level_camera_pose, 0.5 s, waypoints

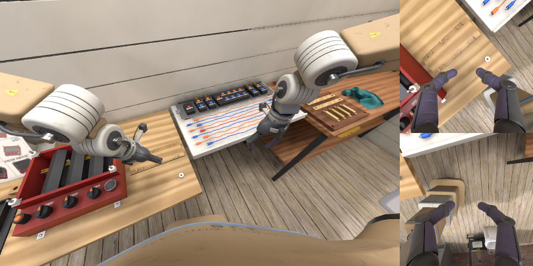R 220 408 271, 0 100 -1, 99 0 14, 45, tips 0 -31 146, 0 30 146. L -181 438 239, 9 94 33, 96 0 -28, 37, tips 0 27 146, 0 -26 147. Base. Camera 1457, 0 77 64, 100 0 0
R555602318500600499599500514045t500500500i500500500 L455609310509594533596500472037t500500500i500500500 B500500500

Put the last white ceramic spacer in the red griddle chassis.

L478622310513594531593500463037
